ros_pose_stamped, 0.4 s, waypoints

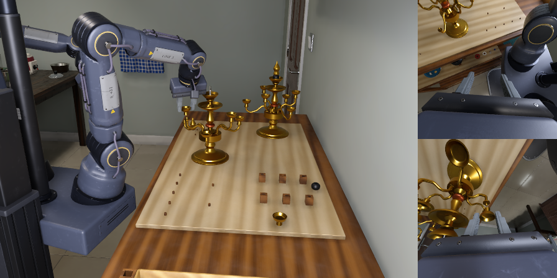R 343 -320 218, 42 29 -86, -63 78 -5, 36. L 289 -36 222, -13 -56 -82, -97 24 0, 60. Base. Camera -794 -830 581, 87 33 -36, 35 -94 0
right_pose: {position: {x: 0.3426, y: -0.3201, z: 0.2183}, orientation: {x: -0.326, y: 0.907, z: 0.067, w: 0.256}}
right_gripper: {position: 0.0358}
left_pose: {position: {x: 0.2892, y: -0.0363, z: 0.2219}, orientation: {x: 0.588, y: -0.751, z: 0.187, w: 0.236}}
left_gripper: {position: 0.0603}
base: {forward: 0.0000, left: 0.0000, turn_left: 0.000}

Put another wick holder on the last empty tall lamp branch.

right_pose: {position: {x: 0.3376, y: -0.3254, z: 0.2074}, orientation: {x: -0.326, y: 0.908, z: 0.067, w: 0.255}}
right_gripper: {position: 0.0000}
left_pose: {position: {x: 0.2891, y: -0.0364, z: 0.2219}, orientation: {x: 0.587, y: -0.752, z: 0.187, w: 0.236}}
base: {forward: 0.0000, left: 0.0000, turn_left: 0.001}
